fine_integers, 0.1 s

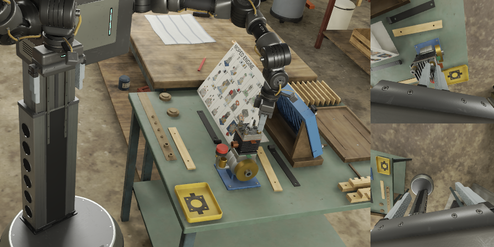R 477 -352 1391, 0 0 -100, 0 -100 0, 110. L 604 417 1061, -1 0 -100, 55 -83 0, 12. Base. Camera 1392 -956 2086, -52 63 -57, 69 71 15
47677,-35172,139090,-31412,2,-4,11000,60436,41677,106077,-30053,-9055,92,1187,0,0,0

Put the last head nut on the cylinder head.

47701,-35195,139076,-31408,3,2,11000,60455,41679,105257,-30058,-9047,88,20,14,2,2
